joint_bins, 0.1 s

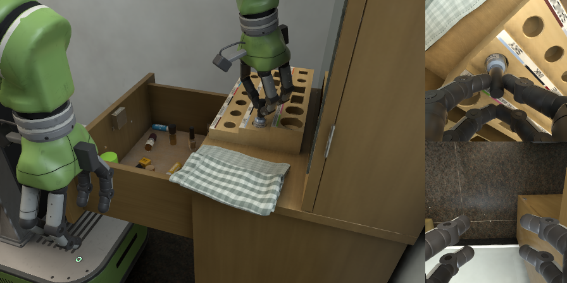R joints 24 -15 64 63 120 148 6, 451 -363 207, 0 0 -100, 0 100 0, 50, tips 18 -33 147, 18 33 147, -18 33 147, -18 -33 147. L joints -29 53 11 37 27 -122 23, 657 -43 263, 16 20 -97, -71 70 3, 8, tips 18 12 146, 18 -12 145, -18 -4 146, -18 6 146. Torso joints 618. Base. Camera 725 -613 564, -24 78 -57, 95 30 1

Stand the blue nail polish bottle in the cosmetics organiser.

128 128 128 128 128 128 128 102 128 128 128 128 128 128 128 128 128 128 128 128 128 128 128 128 128 128 128 19 128 128 128 128 127 127 128 128 128 128 128 128 128 128 128 128
